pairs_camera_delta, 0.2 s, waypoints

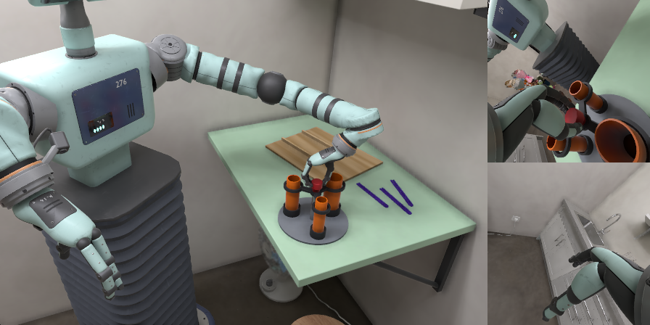R -197 134 469, 1 84 54, 84 29 -47, 81, tips 13 -10 103, 18 89 104, 3 90 105. L 199 53 1005, 0 85 52, 100 -4 6, 24, tips 13 -21 104, 20 -58 105, 5 -58 105. Base. Camera 721, -1 -84 -54

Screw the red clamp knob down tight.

R: position x=+0 y=+0 z=+0 | L: position x=+0 y=-1 z=+0 rotation rx=+0.2 ry=-0.2 rz=-0.2 grip=-15 thumb thumb_x=+0 thumb_y=-8 thumb_z=-2 index index_x=-1 index_y=+6 index_z=-2 middle middle_x=+0 middle_y=+5 middle_z=-2 | base forward=+0 left=+0 turn_left=-0.1
